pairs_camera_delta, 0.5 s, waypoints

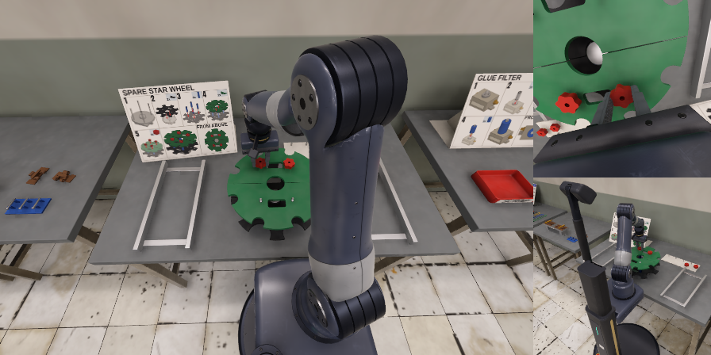R -21 -51 724, 0 58 82, -99 11 -8, 34. Base. Head -3 54. Camera 734, 0 -58 -81

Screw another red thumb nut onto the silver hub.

position x=+0 y=+3 z=+4 rotation rx=+0.1 ry=+10.0 rz=+14.0 grip=-33 | base forward=+0 left=+0 turn_left=+0.0
